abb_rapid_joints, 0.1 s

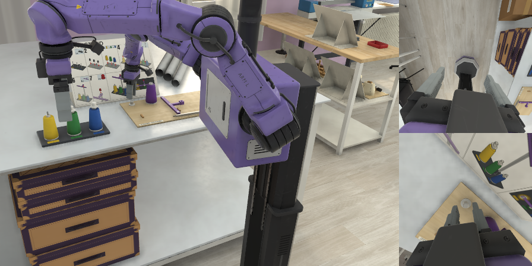R joints 119 37 -61 79 74 -61 -55, 274 -732 940, 8 -4 -100, -48 -88 0, 33. L joints 151 -4 19 63 28 -107 53, 555 114 1288, 0 0 -100, 0 -100 0, 94. Torso joints 824. Base. Camera 532 1013 1689, -29 -83 -48, -95 31 4
T_ROB_R: MoveAbsJ [118.7,37.0,-61.1,78.7,73.6,-61.3,-54.6], vmax, fine, tool0;
T_ROB_R: g_MoveTo 32.9;
T_ROB_L: MoveAbsJ [150.7,-3.8,18.8,62.7,28.2,-107.1,52.5], vmax, fine, tool0;
T_ROB_L: g_MoveTo 94.0;
Set_torso [823.8];
Set_base [0.0,0.0,0.0];

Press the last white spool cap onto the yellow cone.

T_ROB_R: MoveAbsJ [115.3,39.5,-57.1,77.1,73.6,-57.7,-56.3], vmax, fine, tool0;
T_ROB_L: MoveAbsJ [150.7,-3.7,18.8,62.8,28.1,-107.0,52.5], vmax, fine, tool0;
